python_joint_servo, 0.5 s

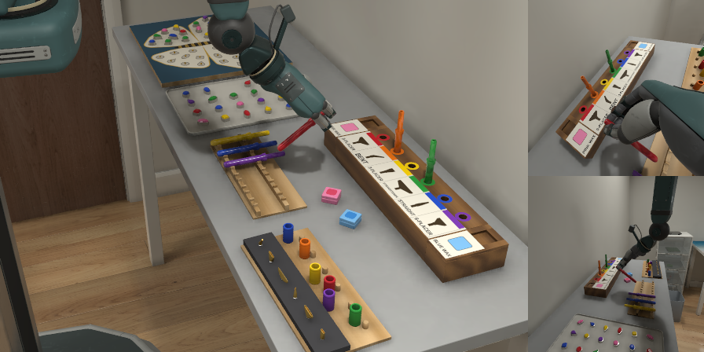R joints 9 49 128 -38 81, 556 -38 128, 54 52 -66, 36 -85 -38, 5, tips 15 37 124, 20 56 125, 3 57 125. Torso joints 776. Base. Camera 211 -1149 747, 17 82 -55, 98 -21 -1
arm.servo_j([0.149, 0.862, 2.233, -0.668, 1.419])
arm.gripper.move(0.005)
arm.move_thumb(0.015, 0.037, 0.124)
arm.move_index(0.020, 0.056, 0.125)
arm.move_middle(0.003, 0.057, 0.125)
torso.move(0.776)
base.move(0.000, 0.000, 0.000)

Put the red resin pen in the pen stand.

arm.servo_j([0.114, 1.139, 2.056, -1.371, 1.547])
arm.gripper.move(0.000)
arm.move_thumb(0.017, 0.052, 0.118)
arm.move_index(0.020, 0.046, 0.121)
arm.move_middle(0.004, 0.051, 0.122)
